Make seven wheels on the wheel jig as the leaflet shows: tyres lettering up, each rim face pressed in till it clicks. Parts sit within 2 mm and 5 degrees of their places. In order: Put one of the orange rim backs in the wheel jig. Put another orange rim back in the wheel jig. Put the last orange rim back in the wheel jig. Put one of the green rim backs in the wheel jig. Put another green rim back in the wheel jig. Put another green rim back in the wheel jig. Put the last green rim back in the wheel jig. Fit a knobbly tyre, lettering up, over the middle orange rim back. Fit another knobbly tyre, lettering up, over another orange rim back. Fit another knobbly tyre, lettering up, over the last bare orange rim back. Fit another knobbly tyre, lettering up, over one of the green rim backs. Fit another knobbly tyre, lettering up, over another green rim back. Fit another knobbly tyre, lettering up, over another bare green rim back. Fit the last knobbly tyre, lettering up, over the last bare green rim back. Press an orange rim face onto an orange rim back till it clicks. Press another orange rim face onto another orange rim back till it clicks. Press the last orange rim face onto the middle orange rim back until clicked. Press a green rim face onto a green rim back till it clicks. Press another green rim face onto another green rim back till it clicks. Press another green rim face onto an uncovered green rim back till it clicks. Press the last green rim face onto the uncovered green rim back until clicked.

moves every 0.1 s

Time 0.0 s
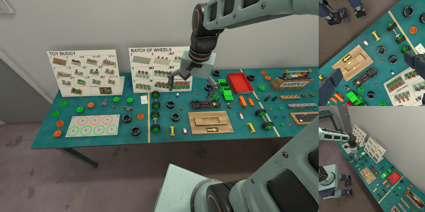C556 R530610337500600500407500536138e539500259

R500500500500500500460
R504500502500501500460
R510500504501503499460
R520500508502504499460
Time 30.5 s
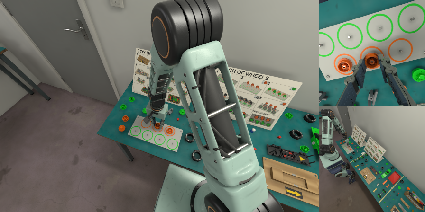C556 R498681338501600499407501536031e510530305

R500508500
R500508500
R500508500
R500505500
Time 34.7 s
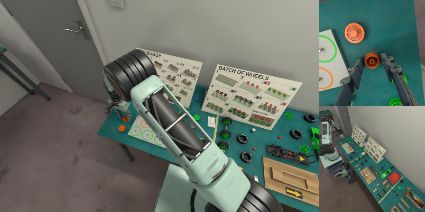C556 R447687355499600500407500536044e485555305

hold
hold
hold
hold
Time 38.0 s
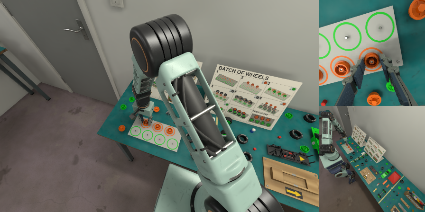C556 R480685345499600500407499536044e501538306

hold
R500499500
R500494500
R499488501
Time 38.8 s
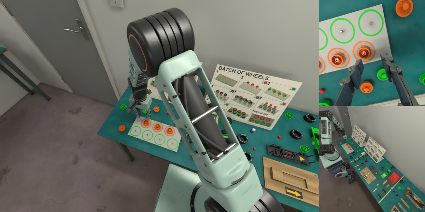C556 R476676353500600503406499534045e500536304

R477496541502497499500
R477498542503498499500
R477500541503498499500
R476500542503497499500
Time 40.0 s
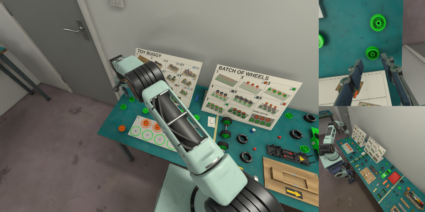C556 R453679393504599513403501523045e490571316

hold
hold
hold
R498506500
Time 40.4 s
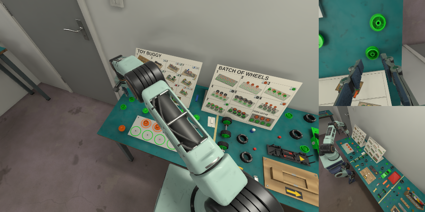C556 R453679393504599514403500524045e490571316

R497512499
R497513499
R498510500
R500511500
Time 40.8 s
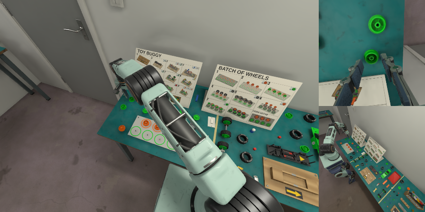C556 R452684393504599514403500524045e490575316

R500511500
R500507500
hold
hold
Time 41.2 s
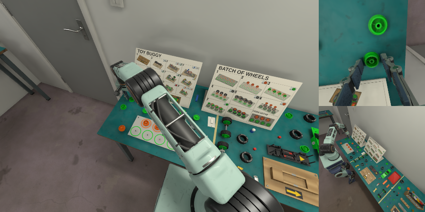C556 R452687393504599514403500524045e490577316

R500500500500500500478
hold
hold
hold
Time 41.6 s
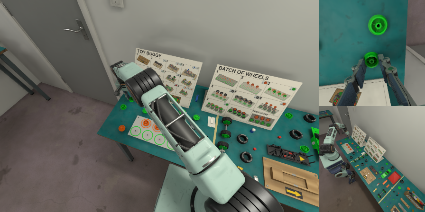C556 R452687393504599514403500524032e490577316

hold
hold
R500498500500500500491
R500493500
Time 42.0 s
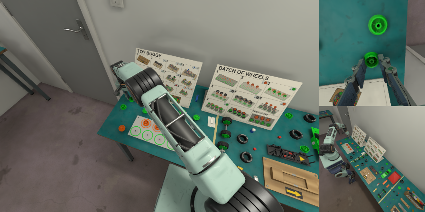C556 R452687393504599514403500524031e490577316

R500487498
R502482489
R505480477
R508484463
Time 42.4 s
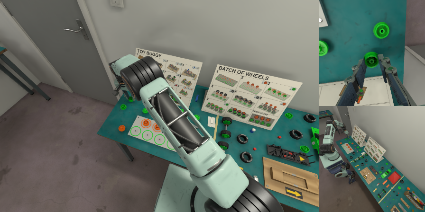C556 R453679386503599514403500524031e489565313

R510491453
R511497450
R511499449
R511500448
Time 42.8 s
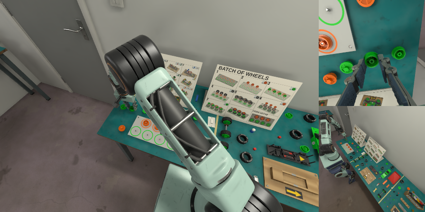C556 R458677364503599515403499523031e488546303

R511501447
R511502448
R511502451
R510502457
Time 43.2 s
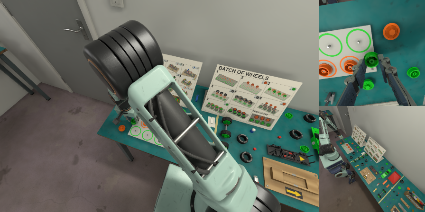C556 R463678342503599514403500523031e487536292

R507503464
R504504476
R503505485
R502503493499500500500
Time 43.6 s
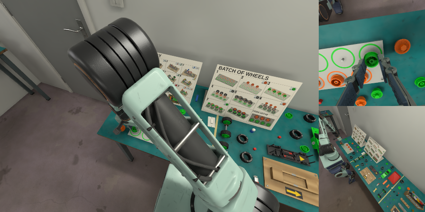C556 R465680332503599514403500523031e485533287

hold
hold
hold
hold
R500503500
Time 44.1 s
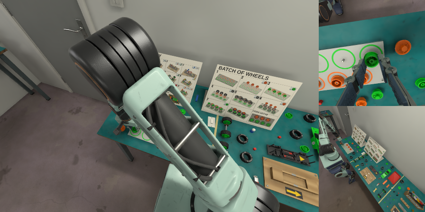C556 R465680332503599513403500523031e486533287

R500506500
R500507501
R500508501
R500509500
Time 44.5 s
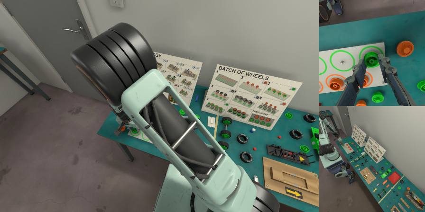C556 R465683332503599513403500523031e484535288

R500508500
R500505500
hold
hold
R500501500500500500514
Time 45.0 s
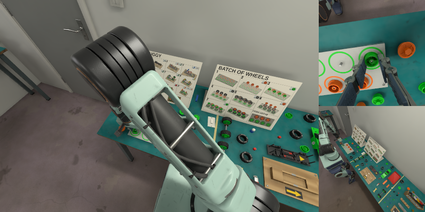C556 R465684332503599513403500523031e484536289

hold
hold
hold
R500500500
hold
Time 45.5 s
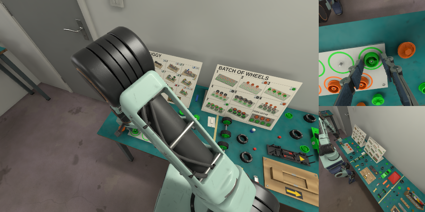C556 R465685332503599513403500523045e484536289

R500497500
R500490500
R497484506499500500500
R491481516498502501500
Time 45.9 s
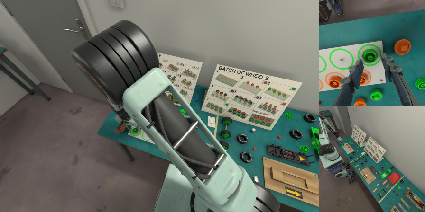C556 R464680334503599513403500524045e485534289

R485484529497503501500
R479489539497503501500
R476494545497503501500
R474498547497503501500
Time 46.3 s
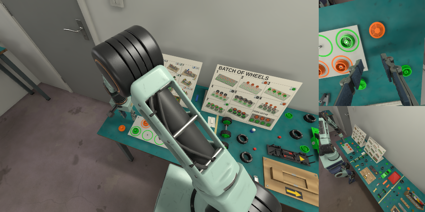C556 R454676351503600508404500529045e487539296

R474500548497503501500
R475502547497503502500
R477503544498503502500
R480505538498503502500
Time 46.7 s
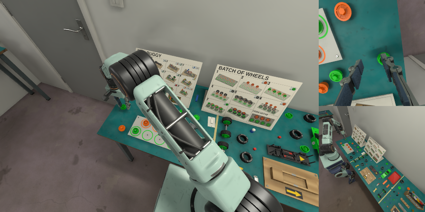C556 R444677371502600502406501533045e486557307

R484507527498502502500
R490509517499502502500
R495507508
R498503503500501501500
